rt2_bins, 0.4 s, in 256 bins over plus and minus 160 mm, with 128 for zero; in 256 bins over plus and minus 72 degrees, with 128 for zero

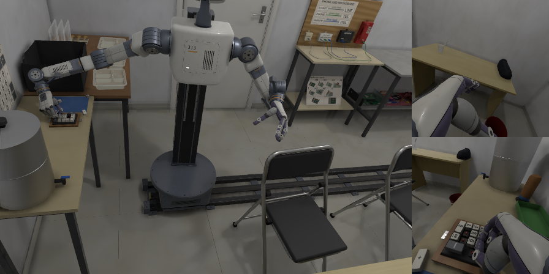R 144 -671 23, 1 48 -87, 100 6 5, 0, tips 20 38 103, 20 51 105, 7 44 69, -10 40 61, -21 40 55. L 494 264 274, 52 -65 -56, -81 -58 -7, 96, tips 15 12 123, 21 -106 124, 4 -106 125, -13 -107 122, -28 -104 102. Base. Camera 1414 -154 955, -77 15 -62, 8 99 13

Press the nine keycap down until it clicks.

0 122 130 142 128 128 113 230 127 120 131 126 139 130 128 128 131 128 128 132 128 127 131 128 128 128 128 128 128 0 128 128 128 128 128 128 128 128 128 128 128 128 128 128 128 128 128 128
